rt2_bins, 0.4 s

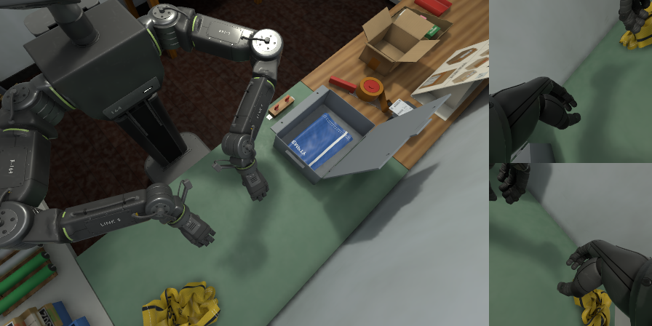R 570 -90 213, 0 0 -100, 99 17 0, 34, tips 13 16 104, 17 62 105, 3 63 105, -11 63 102, -23 65 92. L 583 96 204, 0 0 -100, -98 18 0, 12, tips 13 -27 104, 17 -51 106, 3 -52 105, -11 -52 103, -23 -53 91. Base. Camera 701 -36 951, -26 23 -94, 67 75 -1

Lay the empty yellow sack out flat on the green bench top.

0 128 128 128 128 128 128 146 128 128 128 128 128 128 128 128 128 128 128 128 128 128 128 128 128 128 128 128 128 218 128 128 128 128 128 128 128 128 128 128 128 128 128 128 128 131 40 127
